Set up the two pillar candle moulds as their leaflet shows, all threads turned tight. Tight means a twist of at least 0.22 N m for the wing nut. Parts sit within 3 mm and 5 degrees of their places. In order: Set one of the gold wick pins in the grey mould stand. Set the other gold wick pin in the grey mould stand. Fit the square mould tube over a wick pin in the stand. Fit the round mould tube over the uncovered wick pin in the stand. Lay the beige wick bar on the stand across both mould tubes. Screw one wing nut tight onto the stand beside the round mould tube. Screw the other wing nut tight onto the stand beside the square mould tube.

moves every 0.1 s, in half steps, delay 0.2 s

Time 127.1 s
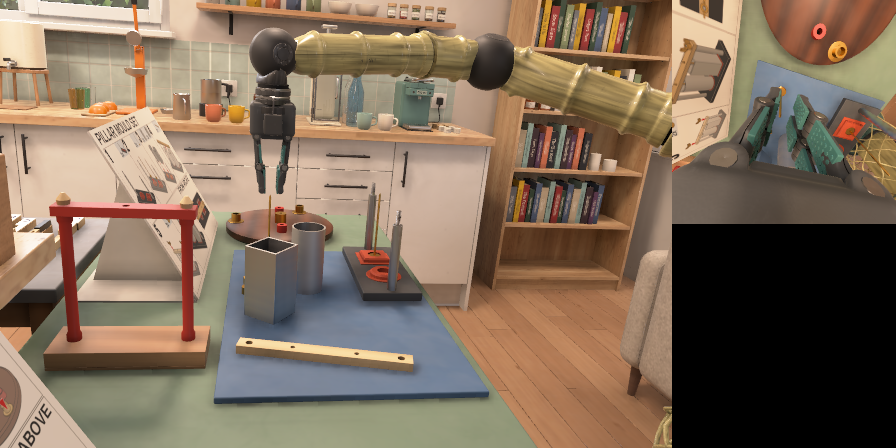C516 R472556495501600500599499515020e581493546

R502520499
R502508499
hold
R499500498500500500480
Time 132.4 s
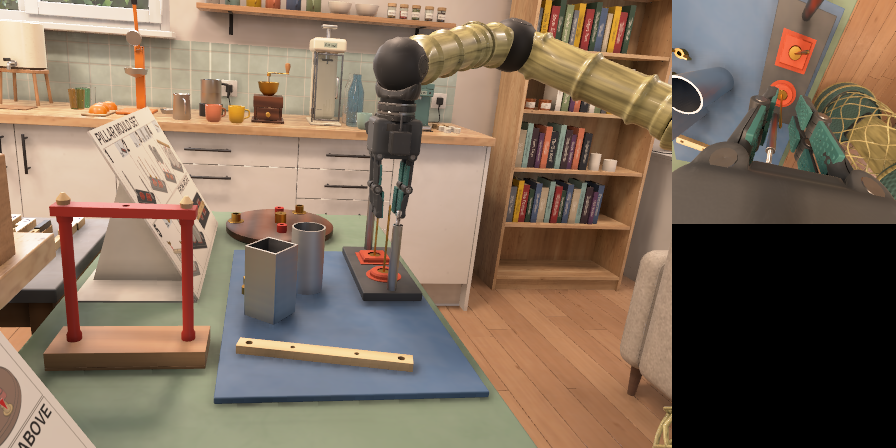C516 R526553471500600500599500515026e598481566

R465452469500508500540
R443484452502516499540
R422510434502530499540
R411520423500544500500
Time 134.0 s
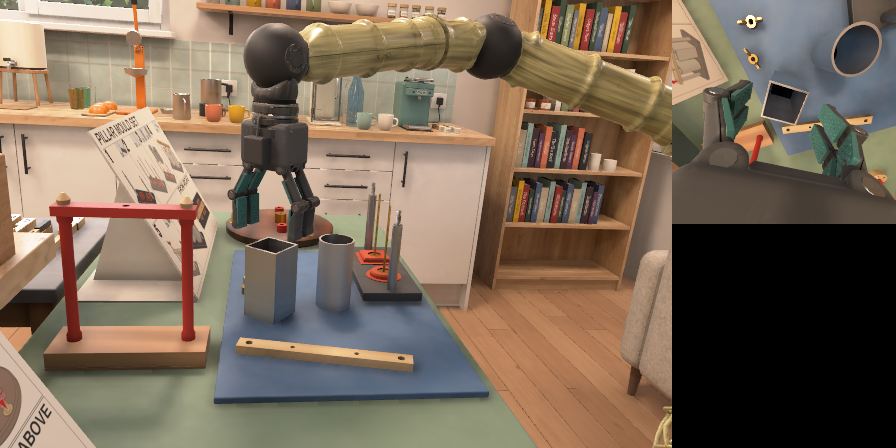C516 R480556433501600500587499451085e571486511

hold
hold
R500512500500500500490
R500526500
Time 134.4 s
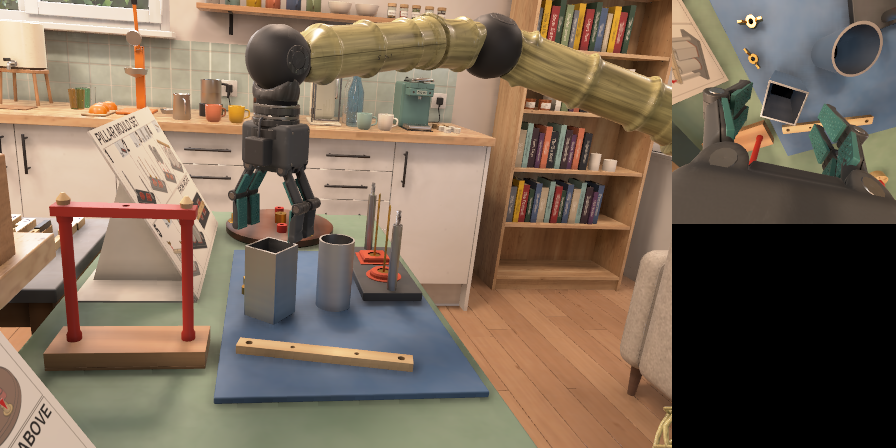C516 R480556433500600500587500451085e571486511

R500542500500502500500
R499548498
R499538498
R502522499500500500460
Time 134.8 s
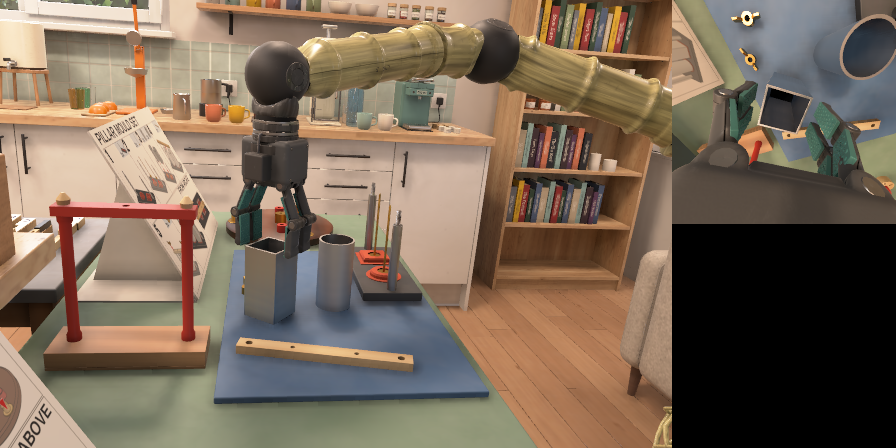C516 R480564433500600500587500450075e570490512

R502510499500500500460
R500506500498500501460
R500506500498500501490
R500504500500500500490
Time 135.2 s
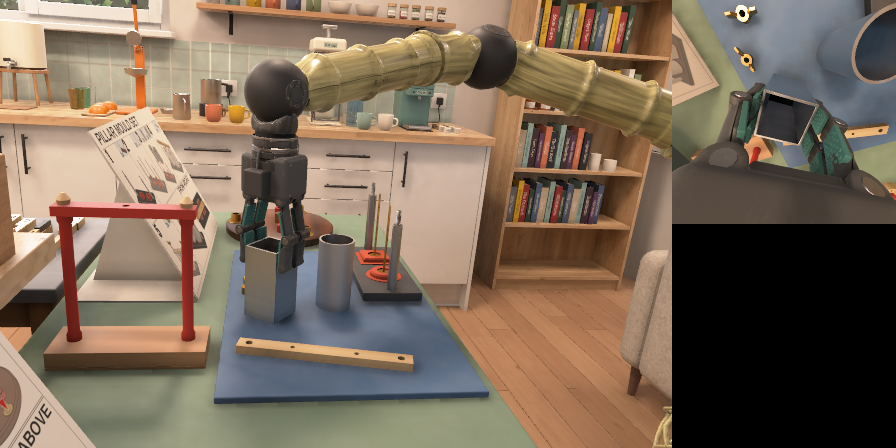C516 R480567433500600500587500450055e569491512

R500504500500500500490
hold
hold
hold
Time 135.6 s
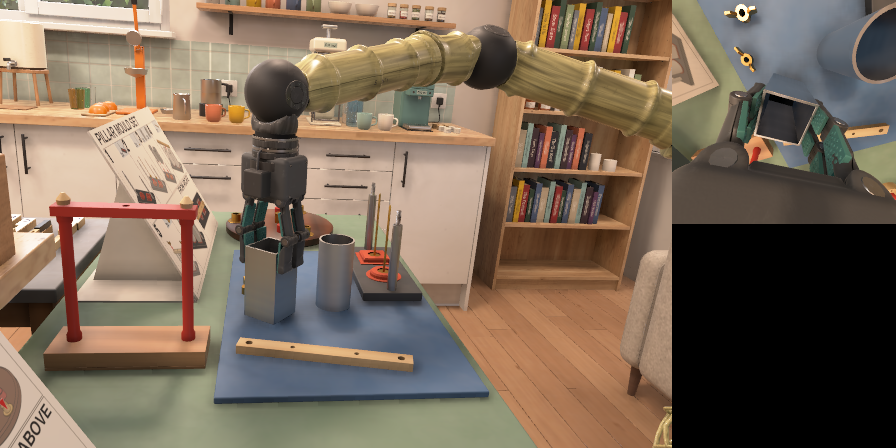C516 R480567433500600500587500450055e569491512

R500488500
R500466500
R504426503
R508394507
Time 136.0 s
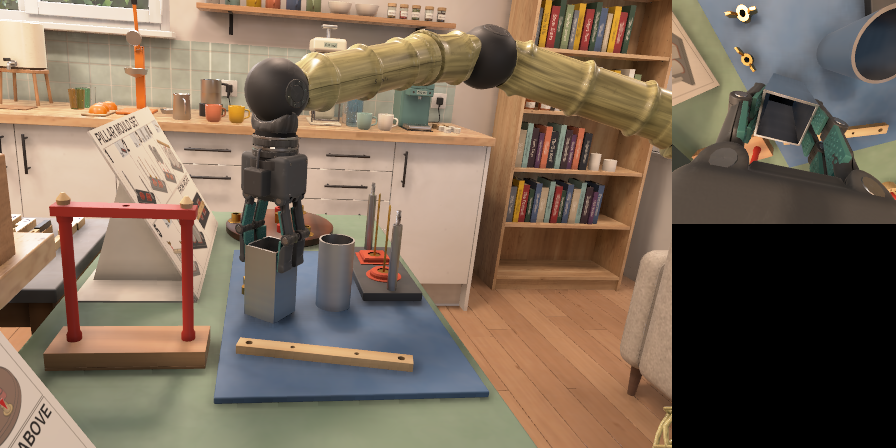C516 R480564433500600500587500450055e570490512

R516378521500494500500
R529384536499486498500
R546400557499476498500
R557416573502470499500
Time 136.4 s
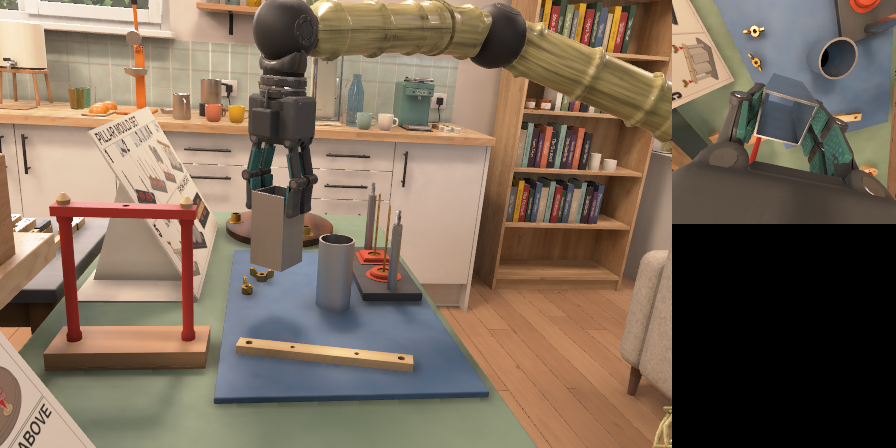C516 R484541437500600500589500454055e575478517

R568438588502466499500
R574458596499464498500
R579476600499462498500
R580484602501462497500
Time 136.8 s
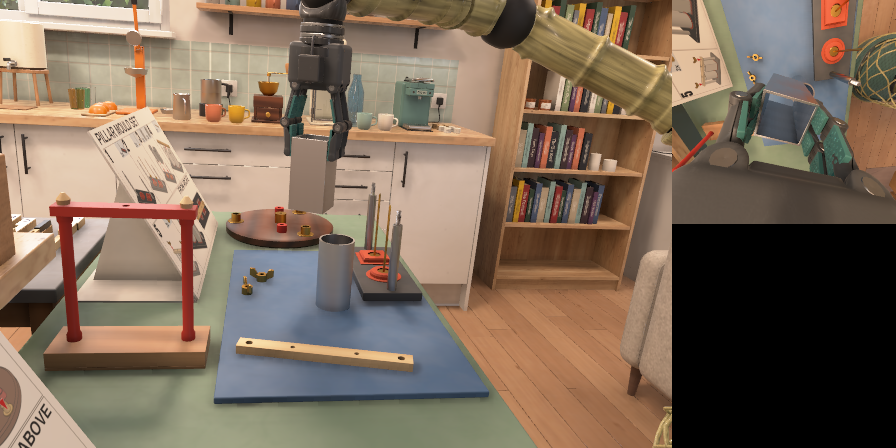C516 R498527455499600500597501477055e586470538

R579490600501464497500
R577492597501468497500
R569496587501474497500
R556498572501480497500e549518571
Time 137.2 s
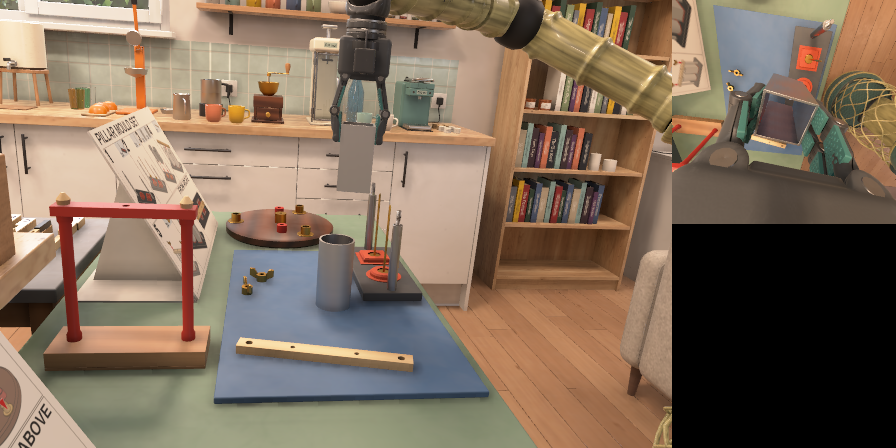C516 R514525476499600500600501503055e600470562

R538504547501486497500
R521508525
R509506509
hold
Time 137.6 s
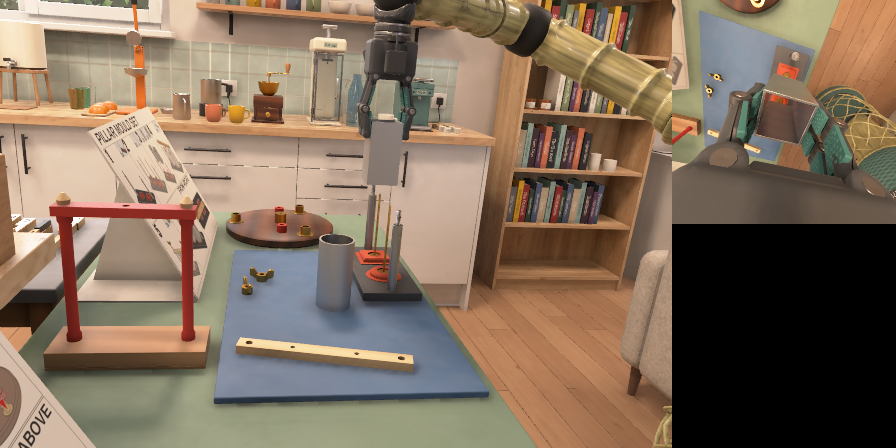C516 R523525487500600500599500514055e608473573

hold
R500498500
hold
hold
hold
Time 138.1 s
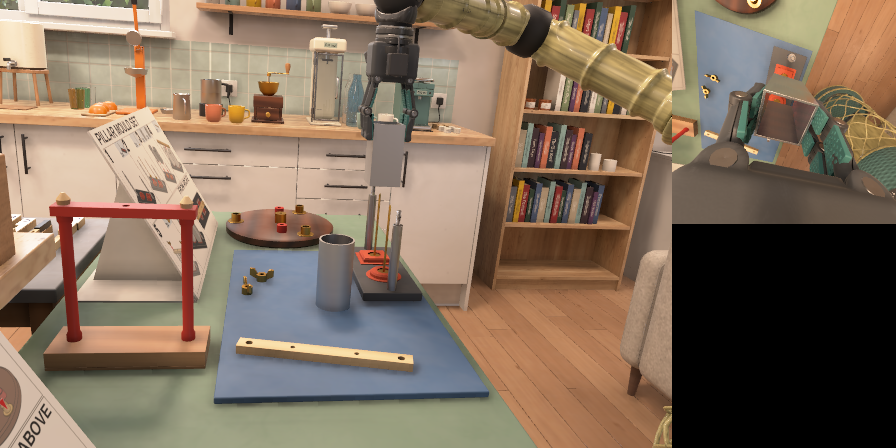C516 R524525488500600500599500513055e608473573

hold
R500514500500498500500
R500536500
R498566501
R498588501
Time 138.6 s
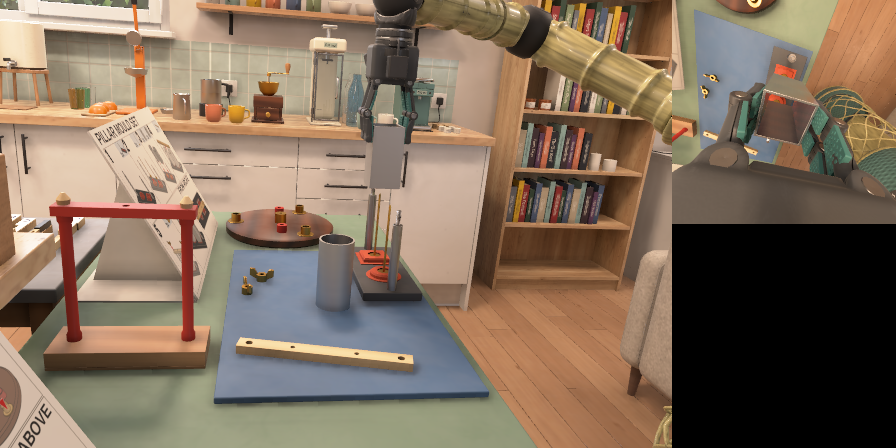C516 R524529487500600500599500514055e608475574

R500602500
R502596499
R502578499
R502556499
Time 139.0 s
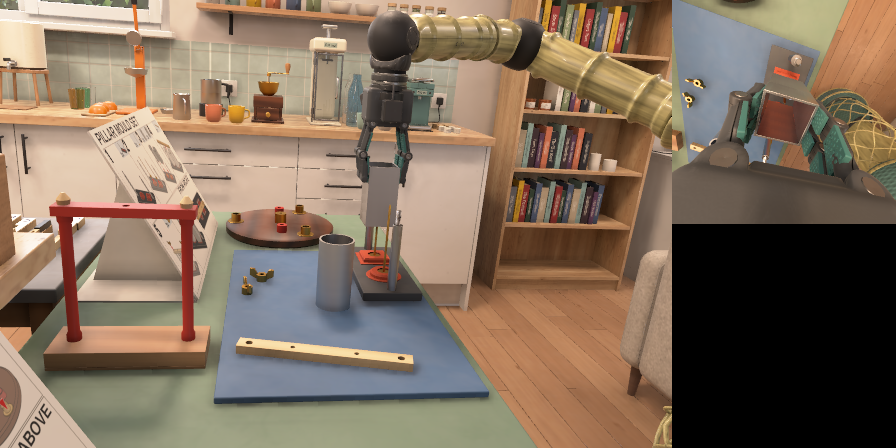C516 R523550488501600500599499514055e605483575

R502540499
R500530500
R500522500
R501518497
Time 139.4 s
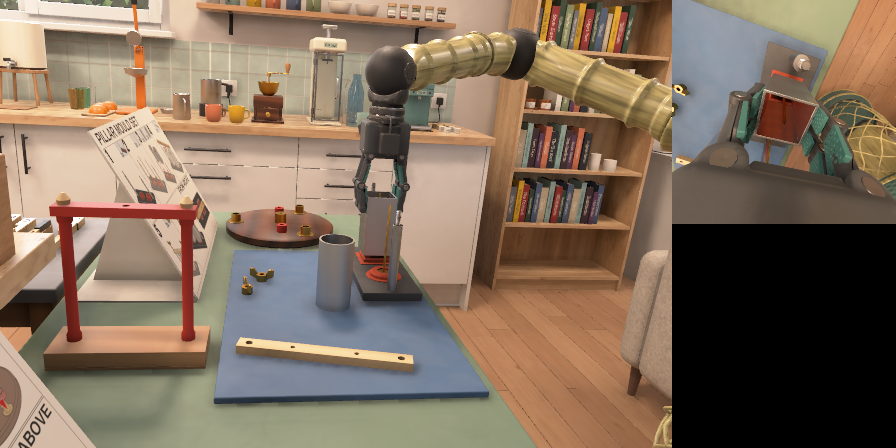C516 R523560488500600500599500514055e604487576

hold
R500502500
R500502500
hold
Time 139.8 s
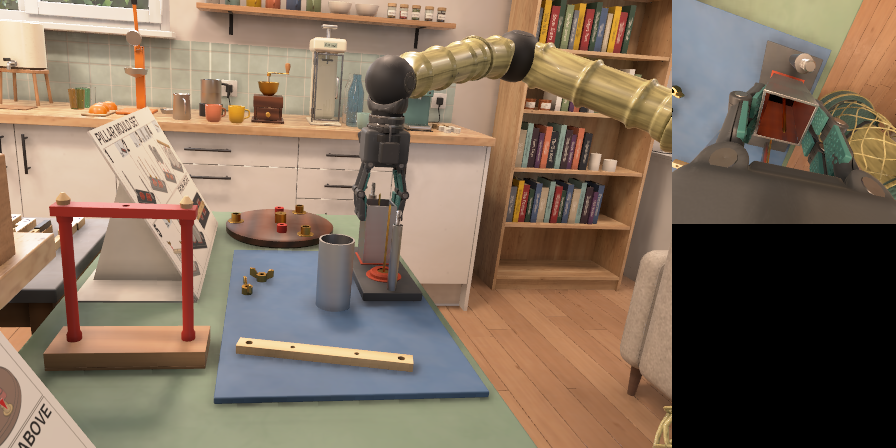C516 R524562488500600500599500514055e604487576

R500502500500500500523
hold
hold
hold
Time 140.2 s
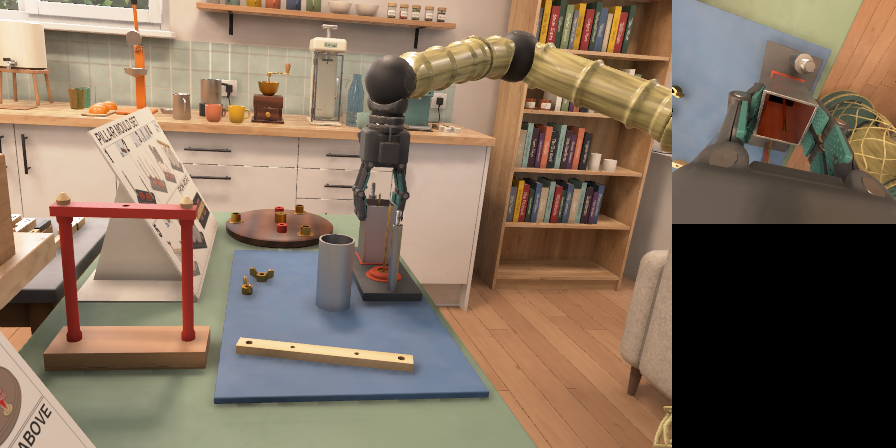C516 R524562488500600500599500514074e604488576

hold
hold
R500486500e500502500
R499466498
R496440489
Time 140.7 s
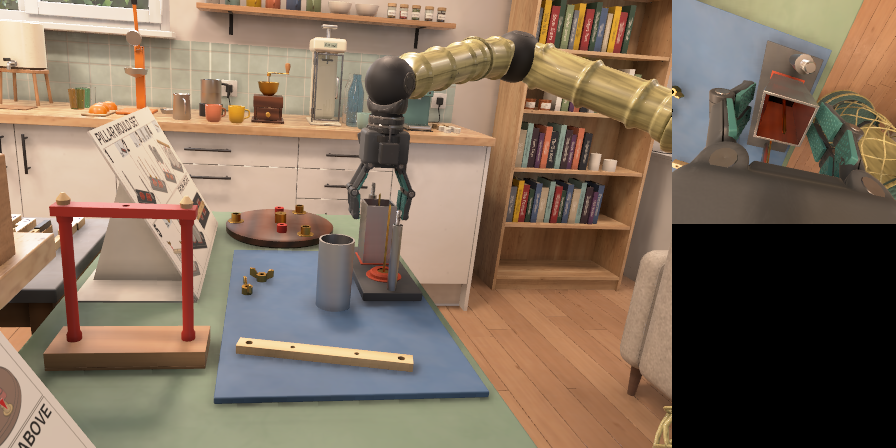C516 R524561488500600500599500514079e604488576

R490424474500500500507
R478434444
R465458417
R457490398
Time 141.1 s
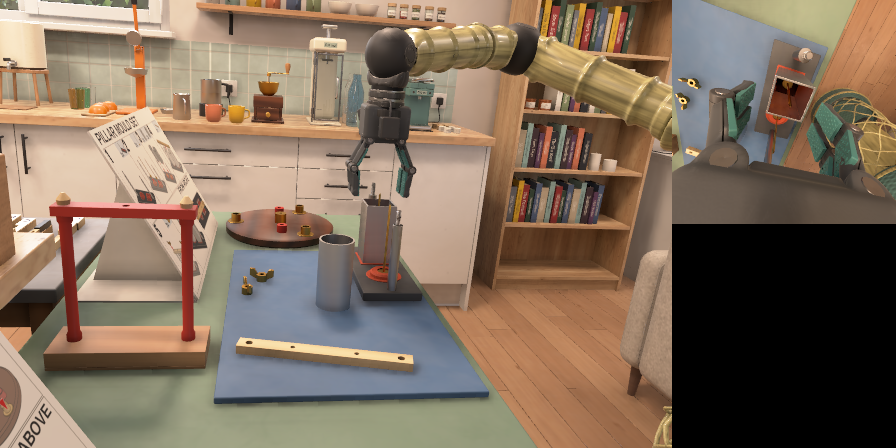C516 R521548482500600499599500514086e602482571

R454512393
R455524395e434516411
R458530400e440520412
R463532413
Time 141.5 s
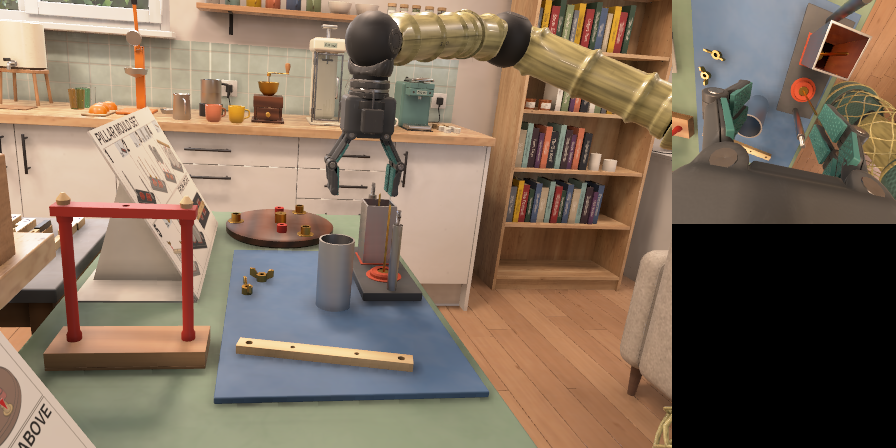C516 R511548460501600500599499514086e588481552

R473530431
R484524459
R492522482
R497512495
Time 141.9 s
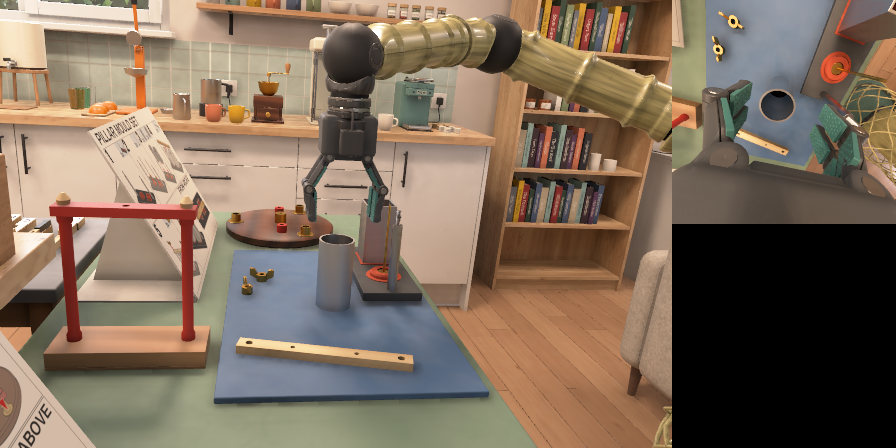C516 R505554445501600500599499514086e580484539

R499504498
hold
hold
hold
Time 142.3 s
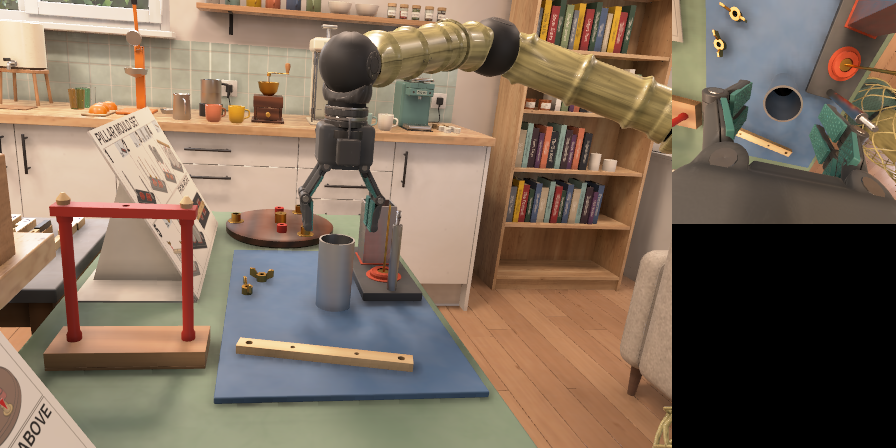C516 R505556444500600500599500514086e579485538

R500512500500500500489
R499526498
R499540498
R499546498
R500540500
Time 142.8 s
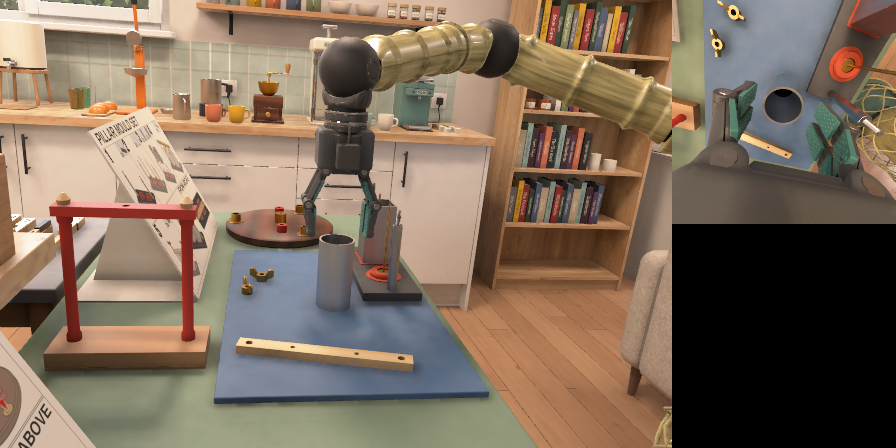C516 R504560444500600500599500514075e579487538

R500526500502500499460
R500510500500500500460
R501504497500500500460
R500502500500500500490
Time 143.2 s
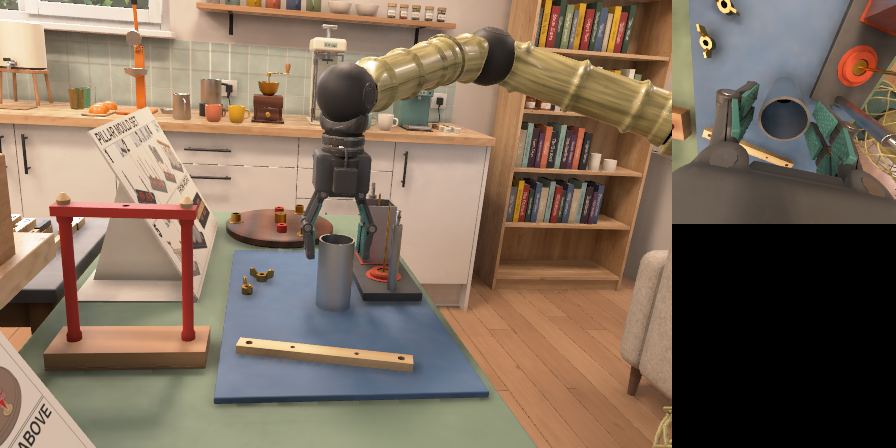C516 R504567444501600500599499514054e578490538

R500502500500500500490
R500502500500500500490
hold
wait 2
R502488499
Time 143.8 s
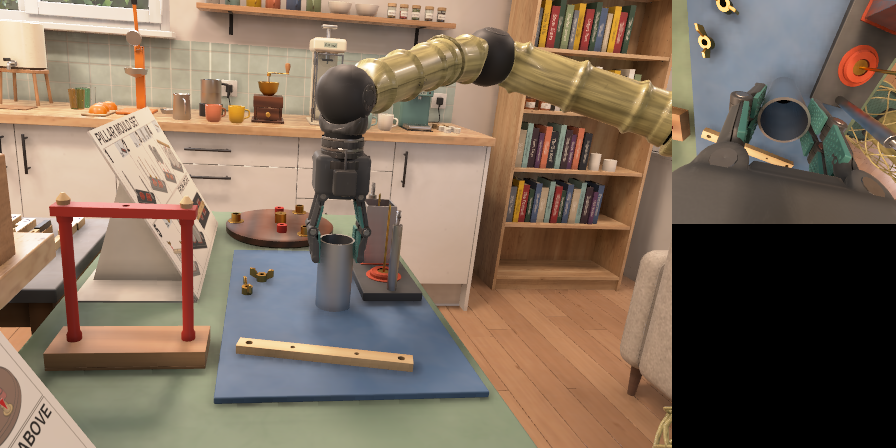C516 R504567444501600500599499514054e578490537

R502470499
R503438501
R504410503
R510394510
R520390519
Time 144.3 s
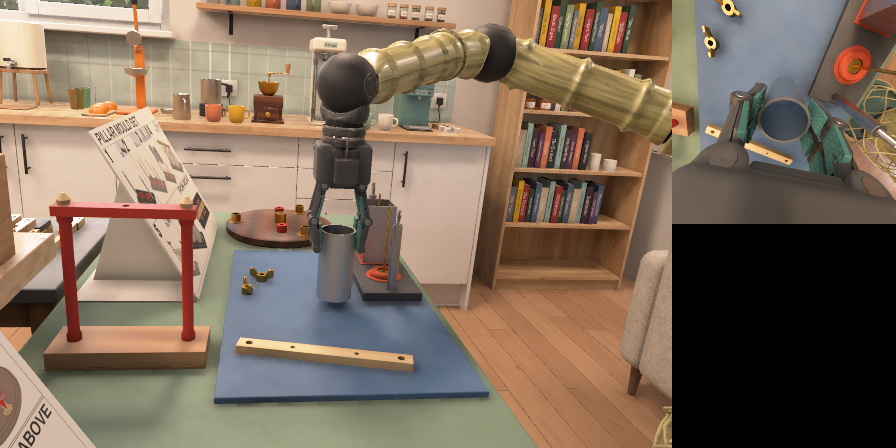C516 R505558444501600500599499514054e580484538

R534398536
R548410549
R559430561
R565448567
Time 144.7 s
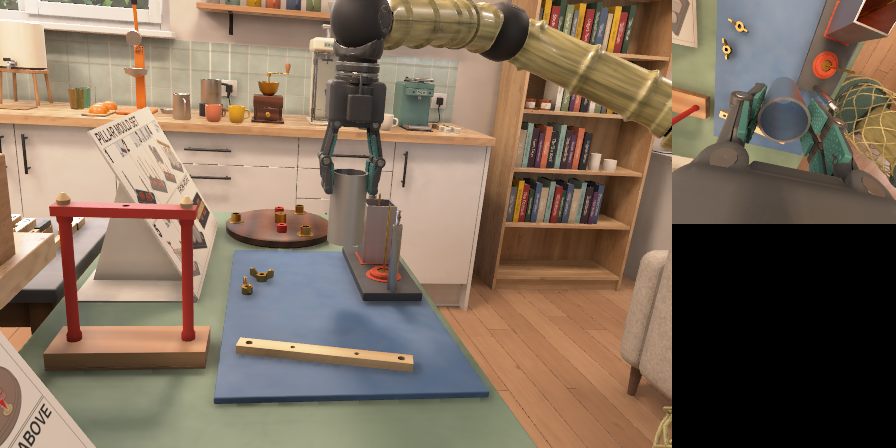C516 R510536450500600500599500514054e587474545

R563464563
R552476551
R533490534
R517502518e512508521
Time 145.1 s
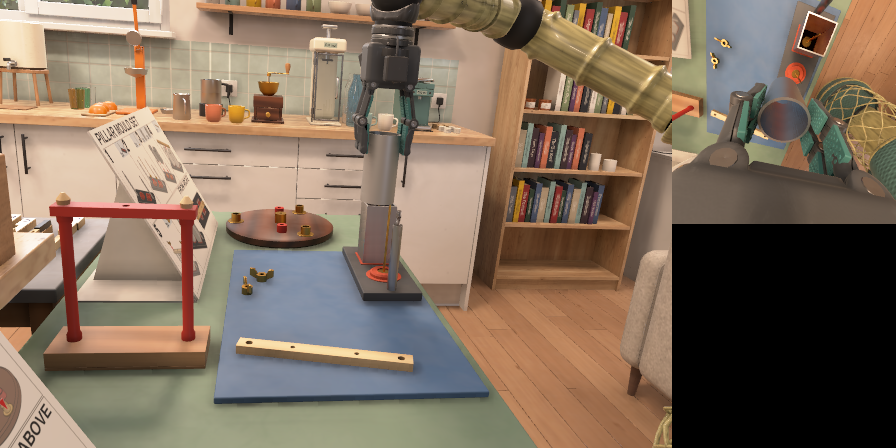C516 R523526463500600500599500515054e599469559

R508504507
hold
hold
hold
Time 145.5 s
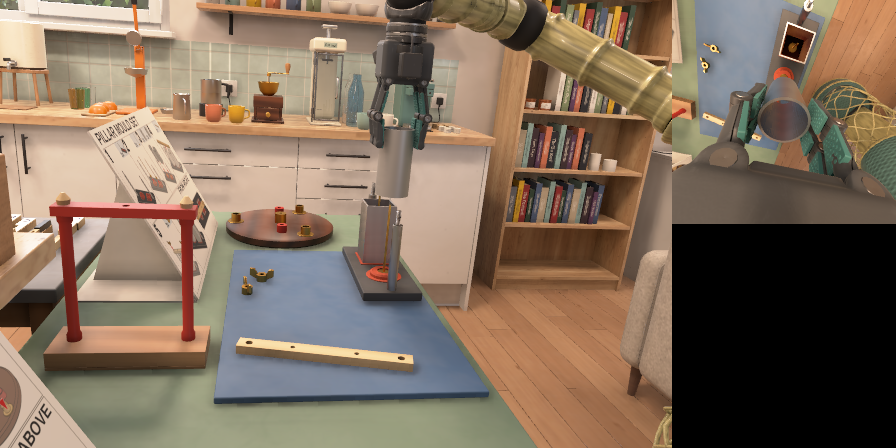C516 R526526467501600500599499514054e600470562

R500500500
hold
hold
hold
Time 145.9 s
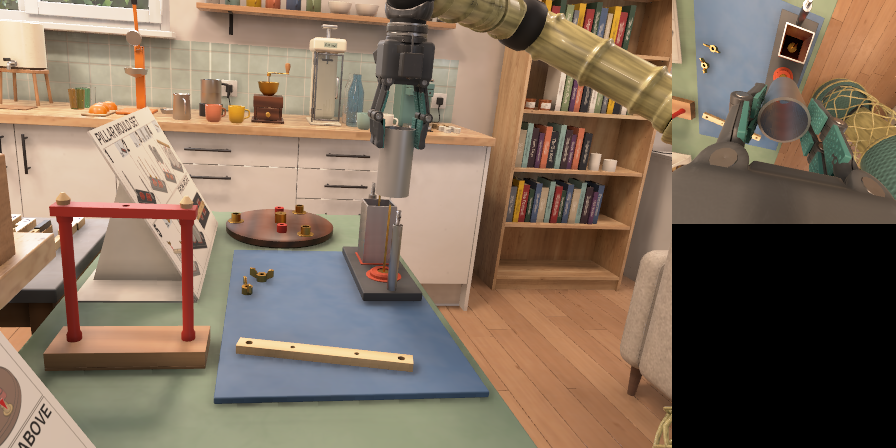C516 R527526467501600500599499514054e600470562

hold
R499516498
R499536498
R499566498
R499588498
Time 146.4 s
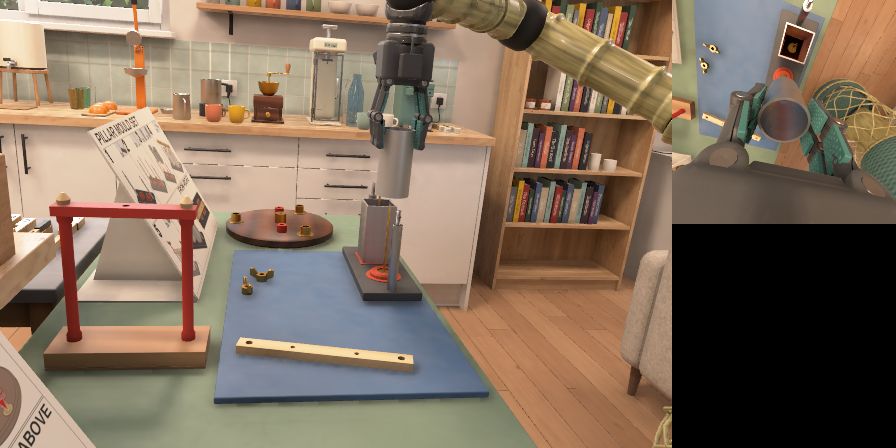C516 R527528467501600500599499514054e600472562

R502600499
R500596500
R500580500
R502558499
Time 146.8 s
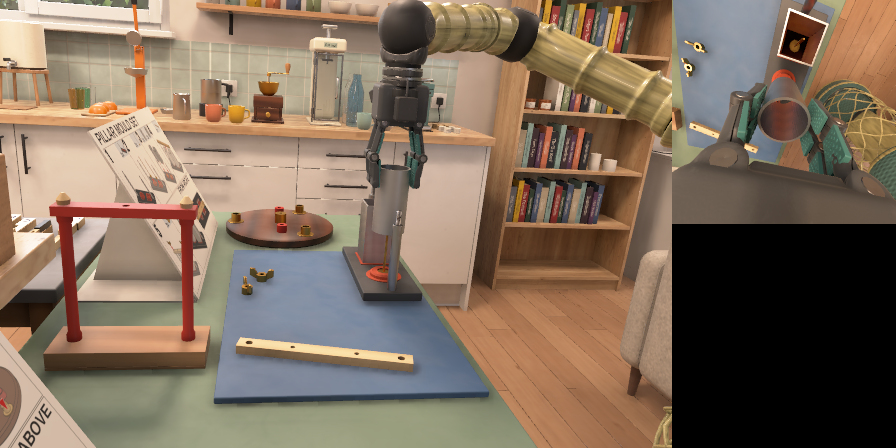C516 R526547467501600500599499514054e597480563

R502540499
R502528499e496518505
R500522500e495518503
R500520500
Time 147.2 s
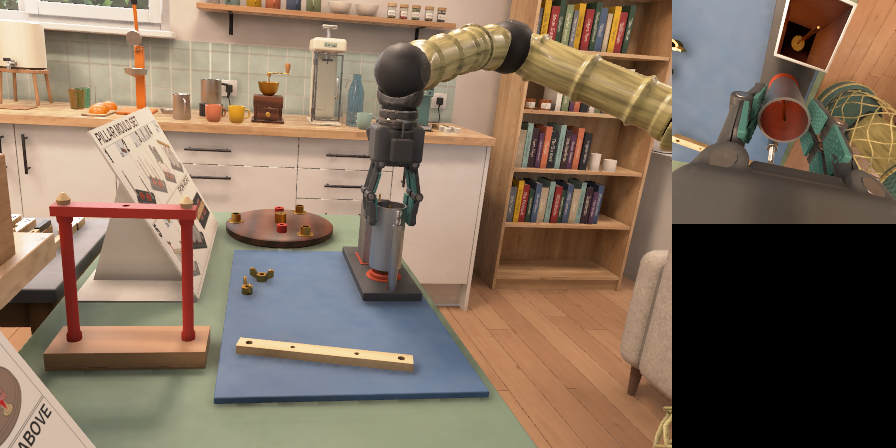C516 R526559467501600500599499514054e595484564

hold
hold
hold
R500502500500500500524
